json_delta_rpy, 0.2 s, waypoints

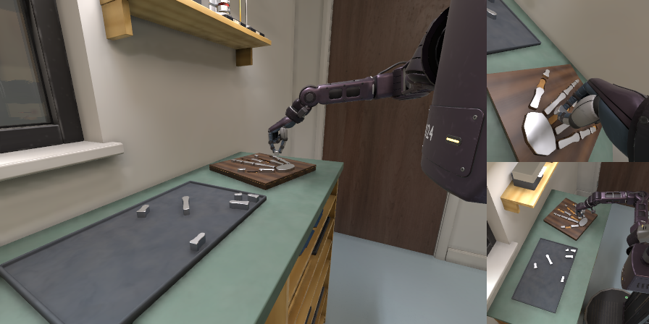R 403 -462 91, 0 0 -100, 100 -4 0, 1, tips 14 30 105, 14 49 106, 5 37 58, -8 35 52, -18 34 47. Base. Camera 231 304 260, 35 -90 -26, -93 -36 -2

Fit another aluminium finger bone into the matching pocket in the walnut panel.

{"arm": {"position": {"x": -0.1, "y": 0.5, "z": -1.3}, "rotation": {"roll": 0.1, "pitch": 0.0, "yaw": 0.0}, "grip": 0.00, "thumb": {"thumb_x": 0.7, "thumb_y": 4.2, "thumb_z": -1.1}, "index": {"index_x": -0.1, "index_y": -3.9, "index_z": -1.1}, "middle": {"middle_x": -0.1, "middle_y": -0.2, "middle_z": 0.6}, "ring": {"ring_x": 0.0, "ring_y": 0.1, "ring_z": -0.2}, "little": {"little_x": 0.3, "little_y": -0.5, "little_z": 0.4}}, "base": {"forward": -5.4, "left": -24.1, "turn_left": 2.1}}
